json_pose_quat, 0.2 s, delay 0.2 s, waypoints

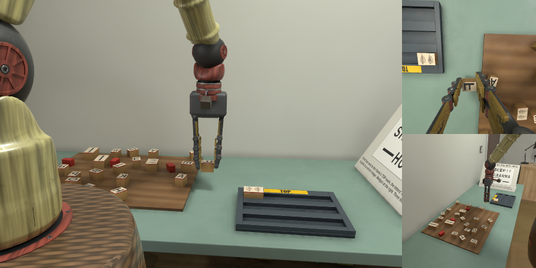R 488 -340 91, 0 1 -100, 20 98 1, 33. Base. Camera -392 -195 386, 96 -14 -25, -14 -99 0
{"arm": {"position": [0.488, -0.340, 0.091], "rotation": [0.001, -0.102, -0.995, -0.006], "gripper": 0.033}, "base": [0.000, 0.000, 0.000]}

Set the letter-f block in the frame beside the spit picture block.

{"arm": {"position": [0.447, -0.415, 0.091], "rotation": [0.000, 0.285, -0.959, -0.004], "gripper": 0.024}, "base": [0.001, 0.000, 0.000]}
